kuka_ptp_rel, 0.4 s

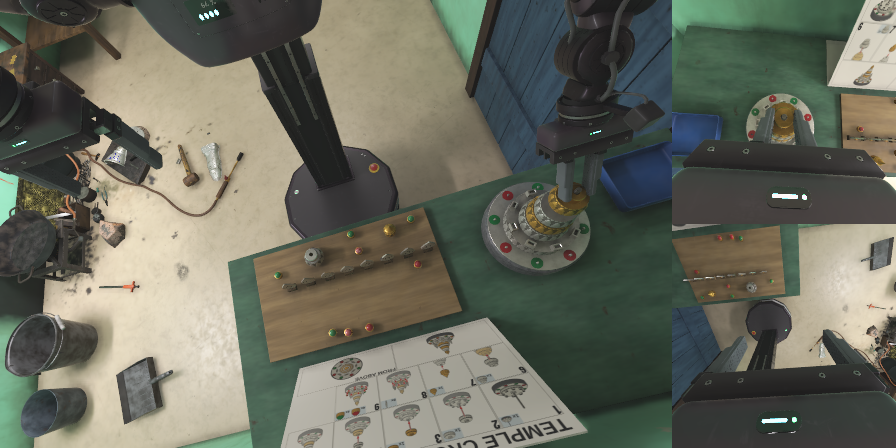R joints 158 45 -125 125 -81 46 159, 363 -199 456, 0 0 -100, 0 -100 0, 110. L joints 85 96 -103 114 -36 -16 -81, 492 436 218, 61 0 -79, 0 -100 0, 27. Torso joints 871. Base. Camera 640 101 778, -35 -10 -93, 23 95 -19

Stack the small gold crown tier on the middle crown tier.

R: PTP_REL {A1 0.05, A2 0.08, A3 -0.01, A4 0.06, A5 -0.03, A6 0.00, A7 -0.01}
L: PTP_REL {A1 -2.39, A2 -1.50, A3 -1.86, A4 -1.56, A5 4.31, A6 -0.46, A7 -1.03}
L: GRIP(44.8)
